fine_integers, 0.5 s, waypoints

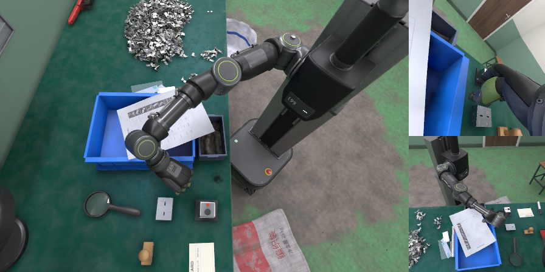R 582 -97 828, 12 7 -99, -40 92 2, 12, tips 16 31 113, 18 69 113, 6 50 71, -12 46 64, -26 44 58. Camera 661 17 1501, -33 -24 -91, -72 69 8
58208,-9739,82810,-6126,29486,668,1215,1630,3110,11348,1828,6875,11305,614,5015,7095,-1183,4618,6373,-2593,4352,5827

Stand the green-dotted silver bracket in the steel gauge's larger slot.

58193,-9734,80843,-6120,29484,670,1198,1642,3103,11326,1798,6891,11319,612,5021,7035,-1185,4651,6402,-2590,4354,5857
